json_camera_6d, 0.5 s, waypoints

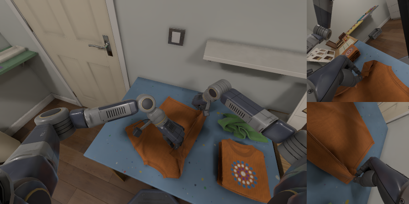R 280 42 754, 49 50 71, -74 -19 64, 0, tips 15 39 126, 16 54 126, 6 45 63, -10 43 56, -22 42 51. L 89 191 567, 16 71 69, -83 -29 48, 0, tips 15 -39 125, 16 -54 126, 6 -45 63, -10 -43 56, -22 -42 51. Base. Camera 1458, 0 -64 -77
{"right": {"position": [0.280, 0.042, 0.754], "rotation": [-0.455, 0.847, -0.276, -0.741, -0.189, 0.644], "gripper": 0.000, "thumb": [0.015, 0.039, 0.126], "index": [0.016, 0.054, 0.126], "middle": [0.006, 0.045, 0.063], "ring": [-0.010, 0.043, 0.056], "little": [-0.022, 0.042, 0.051]}, "left": {"position": [0.089, 0.191, 0.567], "rotation": [-0.540, 0.647, -0.538, -0.826, -0.287, 0.485], "gripper": 0.000, "thumb": [0.015, -0.039, 0.125], "index": [0.016, -0.054, 0.126], "middle": [0.006, -0.045, 0.063], "ring": [-0.010, -0.043, 0.056], "little": [-0.022, -0.042, 0.051]}, "base": [0.000, 0.000, 0.000]}

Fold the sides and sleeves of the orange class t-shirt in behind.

{"right": {"position": [0.268, 0.042, 0.768], "rotation": [-0.446, 0.850, -0.281, -0.709, -0.144, 0.690], "gripper": 0.000, "thumb": [0.016, 0.057, 0.120], "index": [0.019, 0.036, 0.119], "middle": [0.006, 0.045, 0.063], "ring": [-0.010, 0.044, 0.056], "little": [-0.021, 0.042, 0.051]}, "left": {"position": [0.060, 0.201, 0.609], "rotation": [-0.539, 0.647, -0.539, -0.803, -0.202, 0.561], "gripper": 0.000, "thumb": [0.017, -0.058, 0.117], "index": [0.020, -0.033, 0.117], "middle": [0.006, -0.045, 0.063], "ring": [-0.010, -0.043, 0.056], "little": [-0.021, -0.041, 0.051]}, "base": [0.000, 0.000, 0.000]}
